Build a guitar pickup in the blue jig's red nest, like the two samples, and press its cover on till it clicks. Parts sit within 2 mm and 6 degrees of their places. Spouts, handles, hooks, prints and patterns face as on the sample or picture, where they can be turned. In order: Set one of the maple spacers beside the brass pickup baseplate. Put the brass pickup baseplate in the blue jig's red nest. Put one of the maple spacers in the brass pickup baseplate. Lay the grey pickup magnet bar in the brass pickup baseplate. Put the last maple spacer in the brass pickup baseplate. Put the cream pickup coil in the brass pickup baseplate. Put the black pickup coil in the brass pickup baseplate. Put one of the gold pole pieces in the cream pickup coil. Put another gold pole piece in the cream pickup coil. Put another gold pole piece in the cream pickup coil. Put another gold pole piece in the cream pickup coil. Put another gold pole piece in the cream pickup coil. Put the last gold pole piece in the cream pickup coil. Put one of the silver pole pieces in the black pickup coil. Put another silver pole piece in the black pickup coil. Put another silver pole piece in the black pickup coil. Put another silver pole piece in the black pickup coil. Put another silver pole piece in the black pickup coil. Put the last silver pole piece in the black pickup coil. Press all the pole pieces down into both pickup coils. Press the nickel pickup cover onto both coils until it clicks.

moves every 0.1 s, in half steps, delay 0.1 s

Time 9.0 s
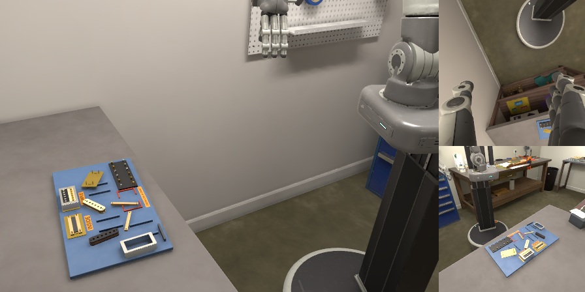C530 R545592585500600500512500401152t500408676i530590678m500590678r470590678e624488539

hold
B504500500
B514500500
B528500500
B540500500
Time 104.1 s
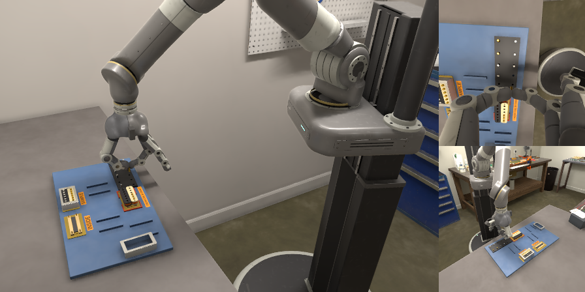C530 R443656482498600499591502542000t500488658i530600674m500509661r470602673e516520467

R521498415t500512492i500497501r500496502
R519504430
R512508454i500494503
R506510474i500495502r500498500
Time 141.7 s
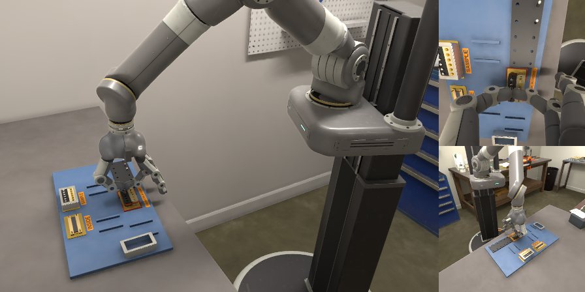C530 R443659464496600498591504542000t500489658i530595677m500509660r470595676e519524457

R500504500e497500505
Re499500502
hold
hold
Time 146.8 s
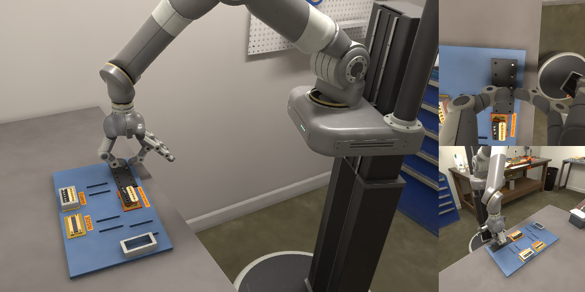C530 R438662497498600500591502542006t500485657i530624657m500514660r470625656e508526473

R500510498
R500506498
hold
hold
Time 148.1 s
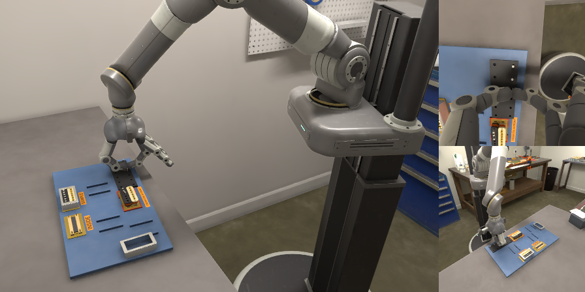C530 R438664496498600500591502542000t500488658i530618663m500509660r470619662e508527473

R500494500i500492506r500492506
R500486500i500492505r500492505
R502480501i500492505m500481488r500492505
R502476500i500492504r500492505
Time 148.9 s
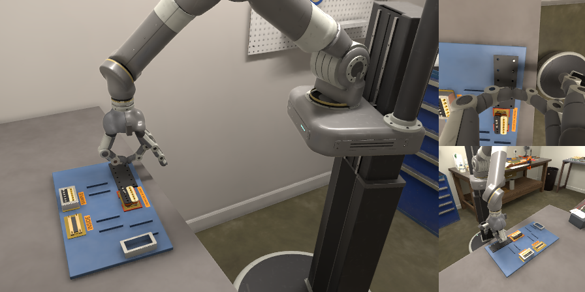C530 R439656492498600500591502542000t500489658i530599675m500509660r470599675e513522470

R516494410498500500500r500497501e526490463
R516498402499500502500e528494461
R515500408e527500459
R514504421
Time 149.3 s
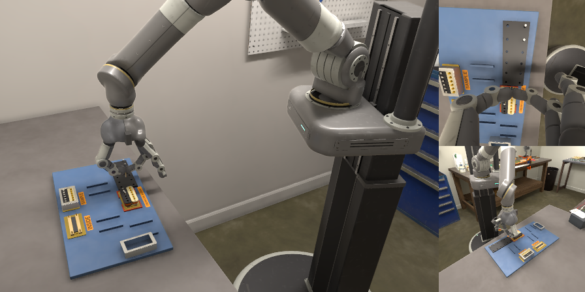C530 R442655472497600499591503542000t500489658i530595676m500509660r470595676e519521461

R510506444498500500500
R507508468
R503510485
R499512496
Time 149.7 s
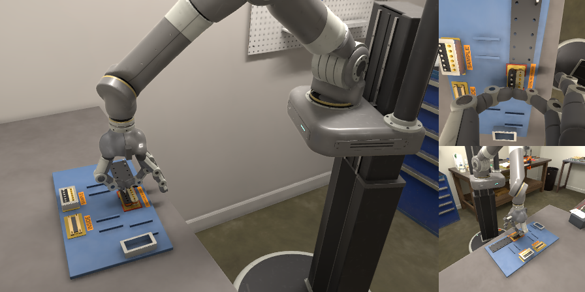C530 R444657462496600499591504542000t500489658i530595676m500509660r470595676e521522457

hold
hold
hold
hold
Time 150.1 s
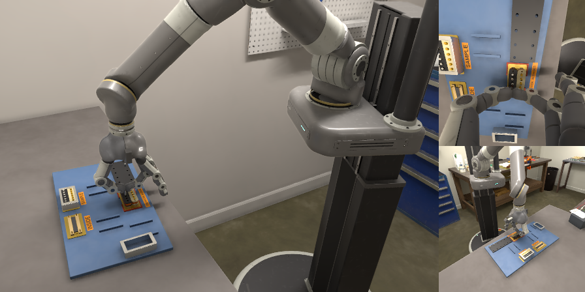C530 R444658462496600498591504542000t500489658i530595676m500509660r470595676e520523457

R502504500500500502500
R502508500
R502508500
R500506502
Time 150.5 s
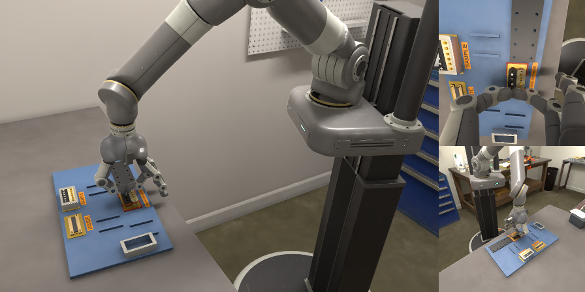C530 R445659461496600498591505542000t500489658i530595676m500509660r470595676e520523457

R500504502
hold
hold
R500508500503500495500t500515490m500476483
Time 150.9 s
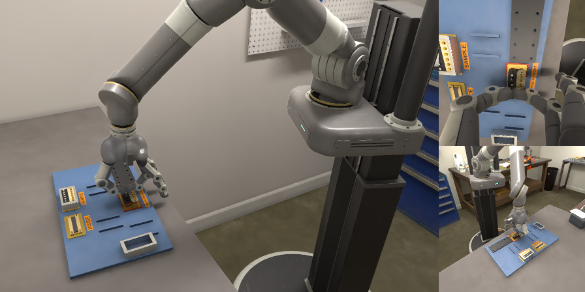C530 R444659461495600498591505542000t500489658i530595676m500509660r470595676e520523457

R498516500506500488500t500515489m500475482
R498524499507500484500t500516489m500474482
R498528499508500484500
R500528500506500488500
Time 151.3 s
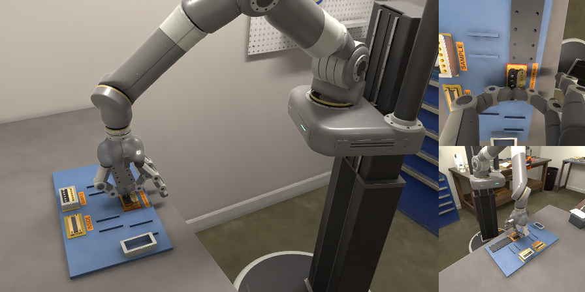C530 R444661461504600502591496542000t500489658i530595676m500509660r470595676e517530454

R502524500
hold
hold
hold
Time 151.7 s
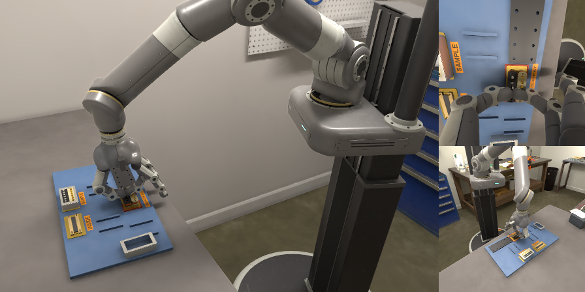C530 R444662461507600504591492541000t500489658i530595676m500510660r470595676e516531454

R502510500t500514491m500477486
R502500500t500506497m500490495
R502498500t500499500m500501500
R502496500t500498500m500502500
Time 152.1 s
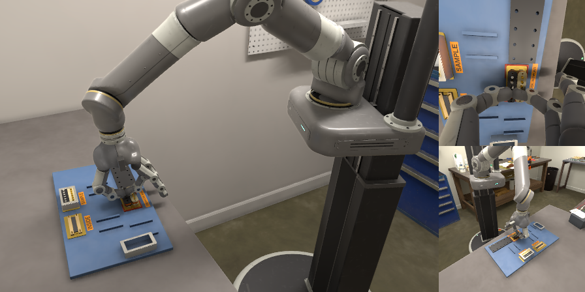C530 R444662461507600504591492541000t500489658i530595676m500509660r470595676e516531454

R502490500t500496500m500504500
R500484502i500511494m500504500r500511494
R498484511i500520489r500520489
R495486522i500520488r500520488
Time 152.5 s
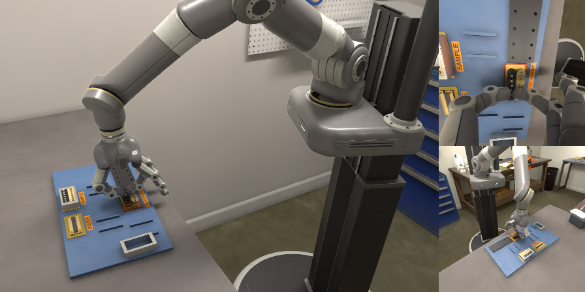C530 R444659462507600504591492542004t500485658i530601673m500513660r470601673e517529454

R490490544499500502500i500514491r500517488
R486492563497500505500i500511492r500511492
R486494579497500505500i500508494r500507494
R482496588497500507500i500505496r500503497
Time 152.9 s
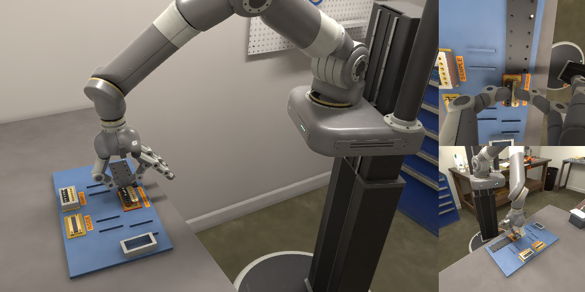C530 R442657473505600503591494542006t500485658i530621660m500514660r470623659e514526461

R483500592497500507500r500501499
R482504590497500507500i500501499r500503497
R484506582497500505500r500503497
R487510569497500505500r500505496
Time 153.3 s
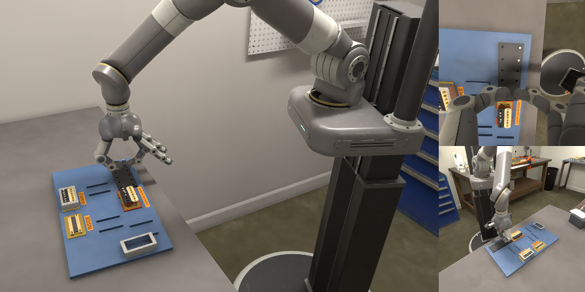C530 R438658492500600500591500542006t500485658i530624658m500514660r470621661e509525472

R491514549r500503497
R495516530i500502498
R497518513r500505496
R499520502r500505496
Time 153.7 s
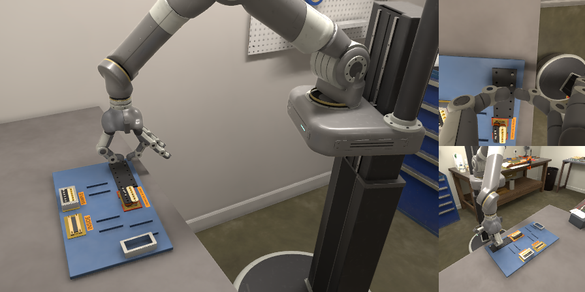C530 R436661502499600499591502542006t500485658i530623659m500514660r470619662e506527476

R500516500
R500508500
R500504500
hold
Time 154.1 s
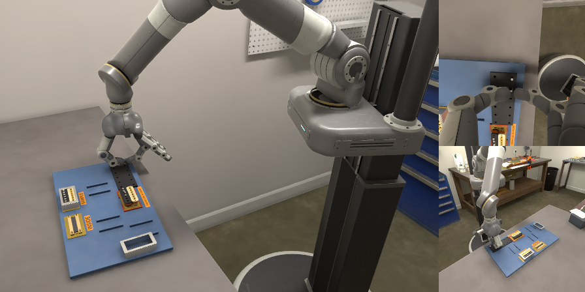C530 R436664502499600500591502542006t500485658i530623659m500514660r470624658e505528476

hold
hold
Rt500505500i500502498m500495500
hold
Rt500505500m500495500
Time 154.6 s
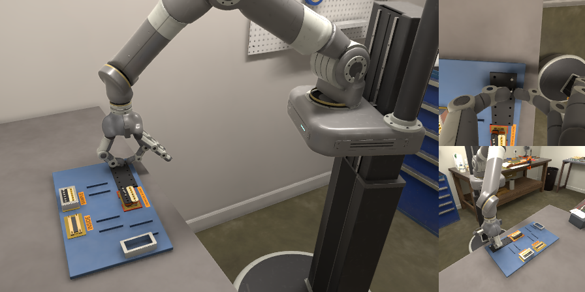C530 R436664502499600500591502542002t500487658i530622659m500512660r470624657e505528476

Rt500501499m500498499
Rt500504497i500500499m500492495r500498502
Rt500509494i500497503m500485491r500494505
Rt500511492i500494505m500482488r500492507
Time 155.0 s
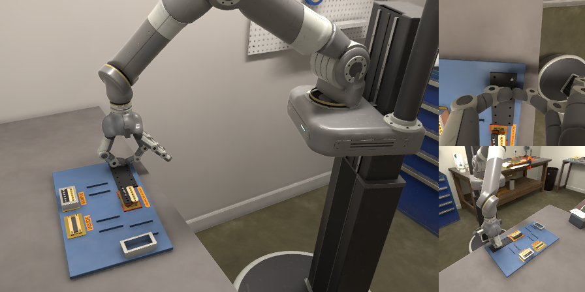C530 R436664502498600500591502542000t500489658i530620661m500509660r470623658e505528476

Ri500493505r500492506
R502496500t500512492i500492506m500481488r500492506
R502492500i500493505r500492506
R500484500i500493504r500492505
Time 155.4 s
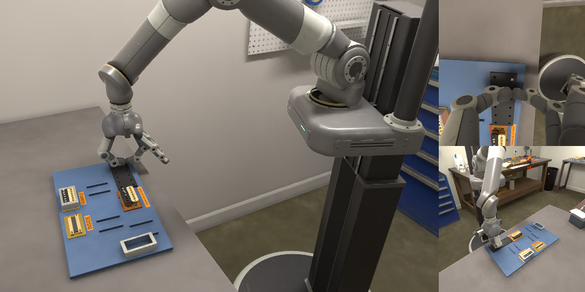C530 R436663502498600500591502542000t500489658i530612668m500509660r470613666e506528476

R500476500i500496502r500493505
R503474493i500496502
R505476485i500494503r500496502
R507480468i500493504r500501499
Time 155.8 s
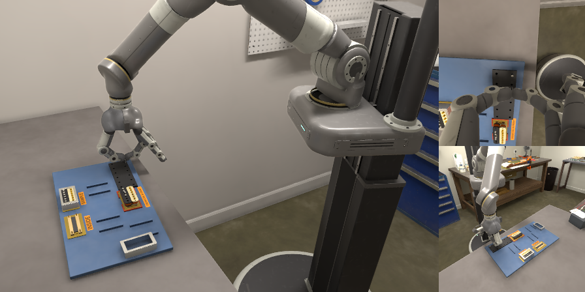C530 R436658501498600499591502542000t500489658i530605671m500509660r470606671e508525475

R512484446500500502500i500494503r500502499
R517490424i500495502r500498501e528482469
R520494411r500497501e530486462
R521496405498500500500i500497501r500499500e531492456
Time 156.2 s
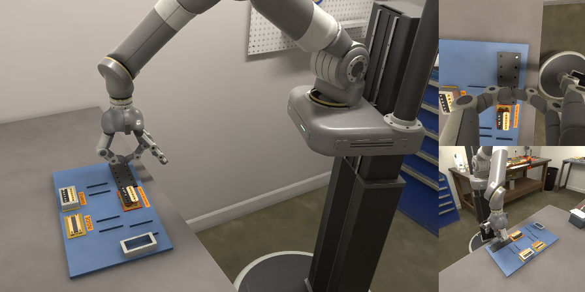C530 R439655488497600500591503542000t500489658i530597675m500509660r470604672e514521468

R521500405i500498501r500497501
R520502409r500495503
R518504420
R515506439499500502500r500496502
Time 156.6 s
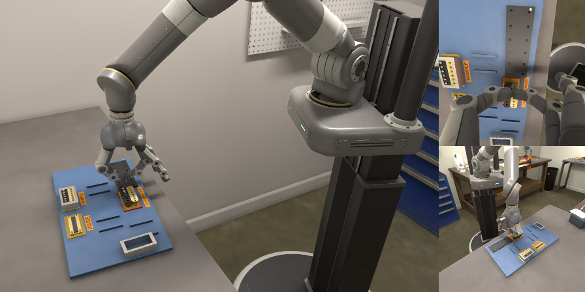C530 R444655467497600499591503542000t500489658i530595676m500509660r470600674e520522458

R511506460
R506508480
R502512491
R500510498r500498500
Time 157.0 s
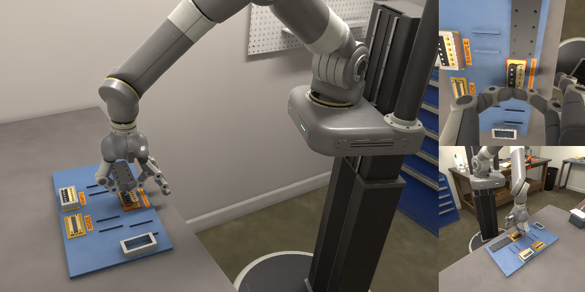C530 R446657459496600499591504542000t500489658i530595676m500509660r470597676e522522456

hold
hold
hold
hold
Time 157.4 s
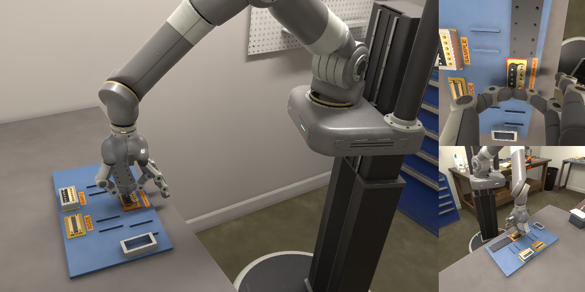C530 R446658459496600498591504542000t500489658i530595676m500509660r470595676e521523456

R500504500
R500506500
R500508500
R500506500
R500504502
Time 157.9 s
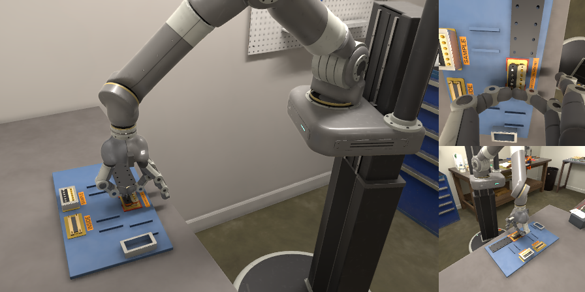C530 R446659459496600498591504542000t500489658i530595676m500509660r470595676e521523455

hold
hold
hold
hold
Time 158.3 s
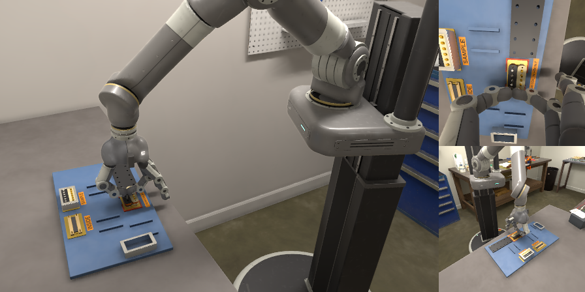C530 R446659459496600498591504542000t500489658i530595676m500509660r470595676e521523456

R500508498503500493500
R498514499506500488500t500515489m500477483
R498522499509500486500t500516489m500476483
R498528500508500484500m500475482
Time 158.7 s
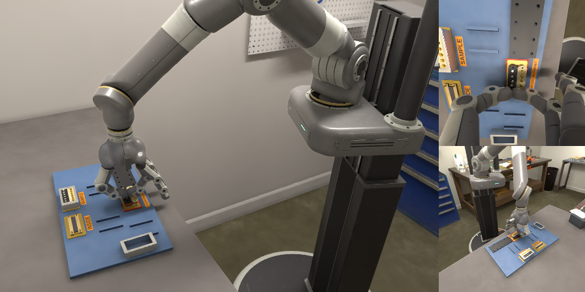C530 R445661459503600502591497542000t500489658i530595676m500509660r470595676e518528453

R500528500
R502522500501500496500
hold
R502520500
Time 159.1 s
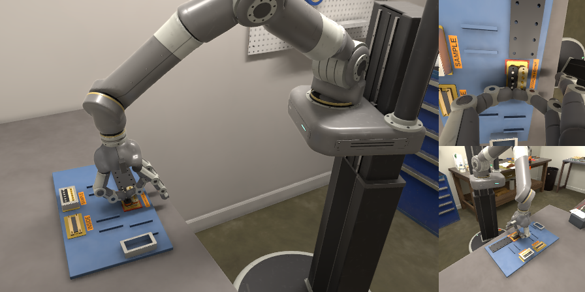C530 R445662459507600504591492542000t500489658i530595676m500509660r470595676e516531452

hold
hold
hold
R504510501t500514490m500477485
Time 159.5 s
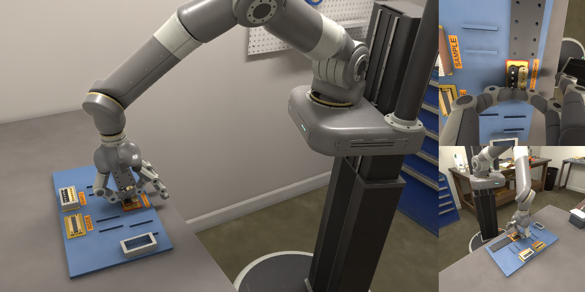C530 R445662459507600504591492542000t500489658i530595676m500510659r470595676e516532453

R504502501t500507496m500489494
R502498500t500499500m500499500
R502496500t500498500m500502500
R502490500t500497500m500504500
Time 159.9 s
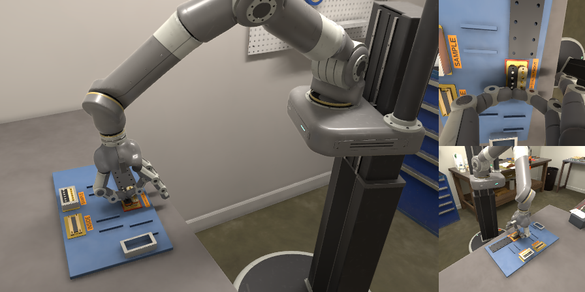C530 R445662459508600504591491542000t500488658i530595676m500509660r470595676e517531453

R500484502t500496500i500510495r500510495
R496484511i500519490m500503500r500519489
R492486527499500502500i500522486r500520488
R486488553r500517488
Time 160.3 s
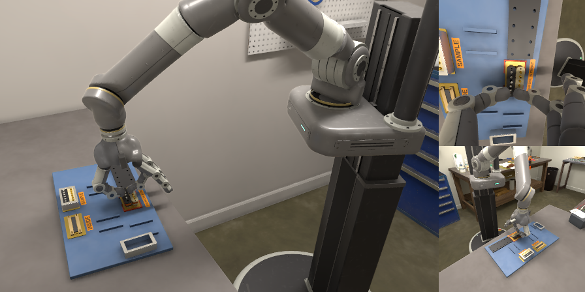C530 R445659462507600504591492542006t500484658i530614666m500513660r470611667e517529454

R483490576499500504500i500509492r500512491
R479494593497500505500i500511491r500507495
R475496604497500507500r500504497
R473500611497500507500r500502499
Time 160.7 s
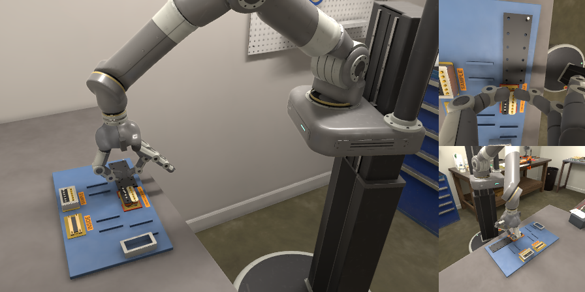C530 R440657481503600502591496542006t500484658i530621660m500514660r470623658e513526464

R474504609497500507500
R478506598497500505500
R480510583497500505500i500501499
R487514557
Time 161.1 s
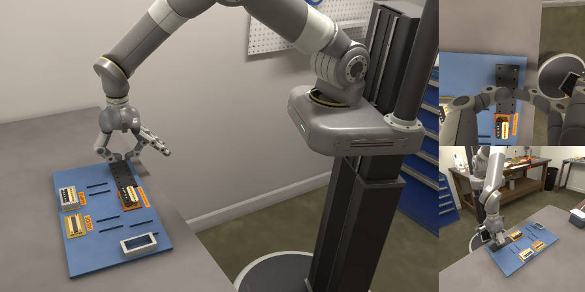C530 R434658503499600499591501542006t500484658i530624658m500514660r470625657e506527477

R492518535500502502500
R495518515
R499518504500500502500
R500514500
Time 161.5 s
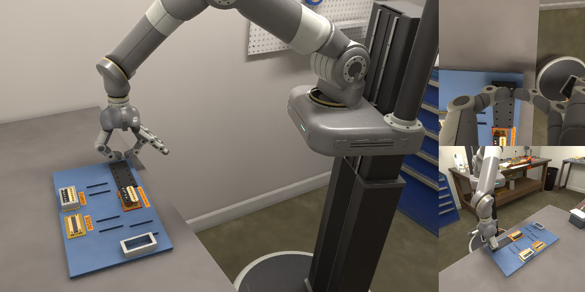C530 R433662508498600499591502542006t500484658i530623658m500514660r470625657e504529479

R502510500
hold
hold
hold
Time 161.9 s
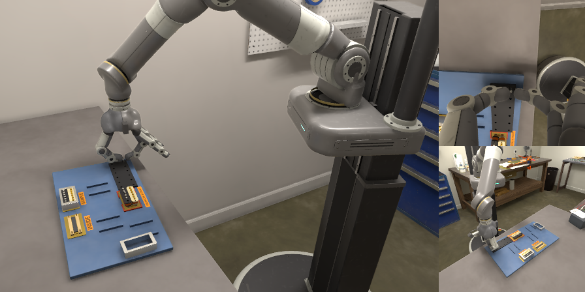C530 R433664508498600499591502542006t500484658i530623658m500514660r470625657e503530479

Rt500505500m500495500
hold
Rt500505500m500495500
Rt500500499m500499500
Rt500503498i500500499m500495497r500498501
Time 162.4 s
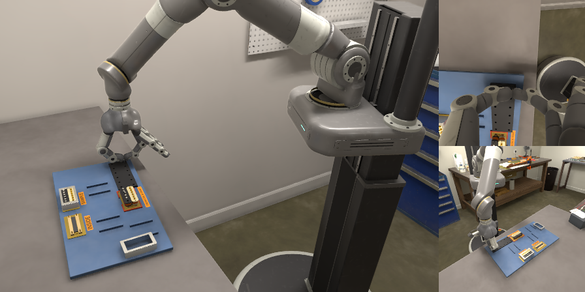C530 R433664508498600499591502542000t500488658i530623658m500510660r470625657e503530479

Rt500507496i500497503m500488493r500495504
Rt500511493i500494505m500482489r500493506
R500500500i500493506r500492506
R500498500t500512492i500492506m500482488r500492506
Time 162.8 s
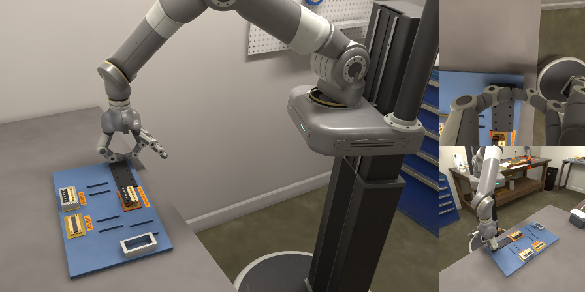C530 R433664508498600499591502542000t500488658i530617664m500509660r470617663e503530479

R500492500i500493505r500492506e504492507
R500484500i500495503r500492505
R500476500i500499501r500492505
R503474493r500492505
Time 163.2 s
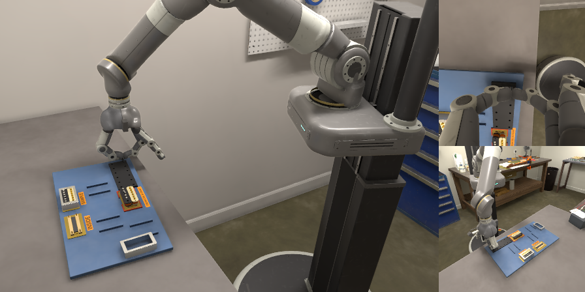C530 R433660508498600499591502542000t500488658i530605672m500509660r470607670e505527480

R504476481i500503498r500492505
R511482460r500492504
R518486436
R522488411
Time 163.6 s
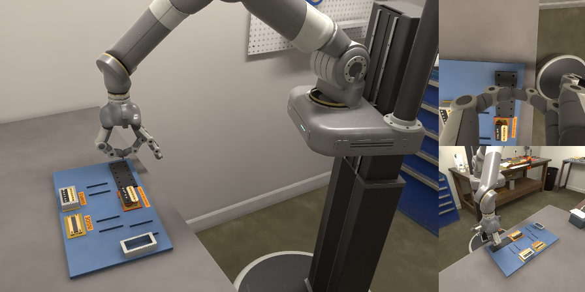C530 R435656499498600499591502542000t500488658i530605672m500509660r470598675e509524475

R529492395500500500500r500497501
R529498388499500502500
R529500386
R528502393
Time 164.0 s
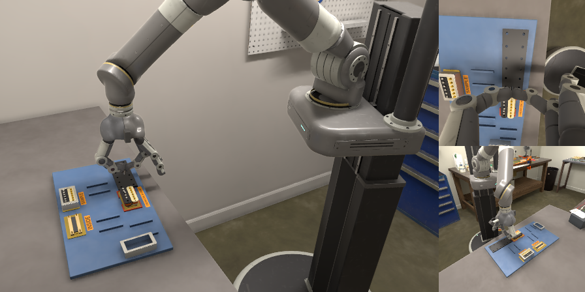C530 R442655475497600499591504541000t500488658i530605672m500509660r470595676e518521463

R527504403500498500500
R520506428
R512506454
R507508476
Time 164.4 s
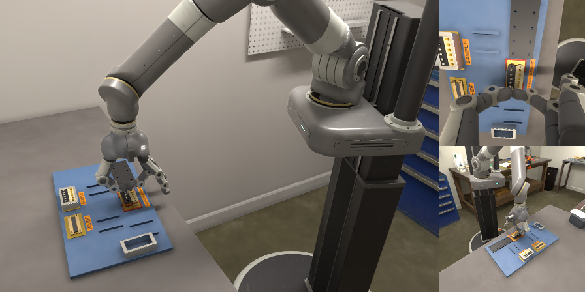C530 R446656458496600499591504542000t500488658i530605672m500509660r470595676e523522455

R502510491
R500510498498500500500
hold
hold
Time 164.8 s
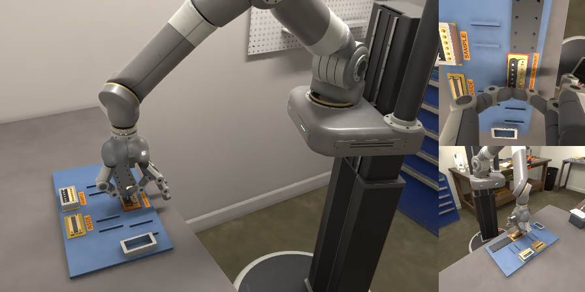C530 R447658457496600498591504542000t500488658i530605672m500509660r470595676e522523454

hold
R500502500
R500504500500500498500
R500506500
R500506502
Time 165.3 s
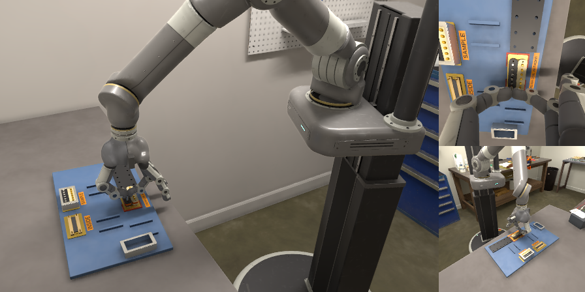C530 R447659457497600498591503542000t500488658i530605672m500509660r470595676e522524454

R500504502
hold
hold
R500508500503500495500t500515489m500477484
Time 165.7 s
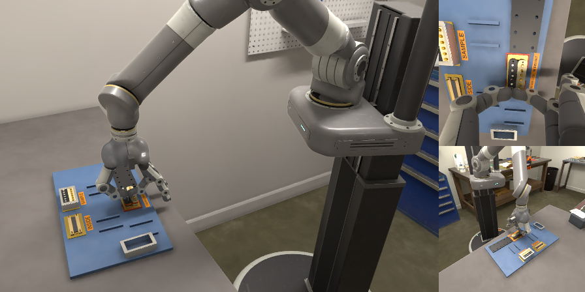C530 R447659457497600498591503542000t500488658i530605672m500509660r470595676e522524454

R498514499506500488500t500516489m500476483
R498522499507500486500
R498528499507500486500m500475483
R500526500504500491500
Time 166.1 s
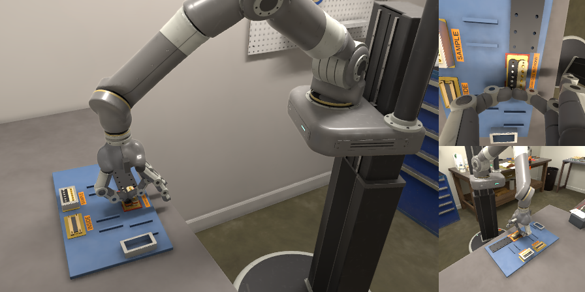C530 R446662457506600503591494542000t500488658i530605672m500509660r470595676e518530452

R502522500
R502520500
hold
hold
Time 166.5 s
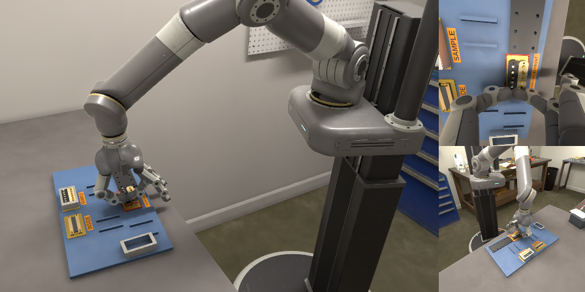C530 R446662457507600503590492542000t500488658i530605672m500509660r470595676e518531452

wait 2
R502510500t500511494i500502499m500483490
R502502500t500503499i500501500m500495498
R502498500t500499500m500501500
R502498500t500497500m500503500
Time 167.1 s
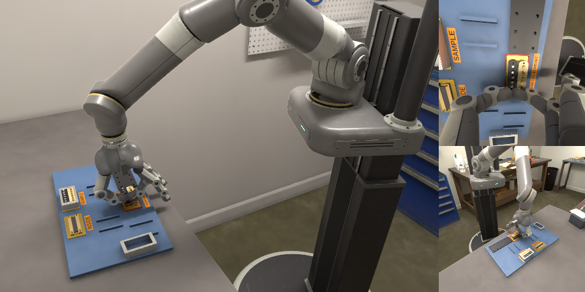C530 R446662457508600503590492542000t500488658i530606671m500509660r470595676e518531452

R500490500t500496500m500504500
R500484500i500509494m500504500r500513493
Ri500507495r500520489
Ri500512491r500520488
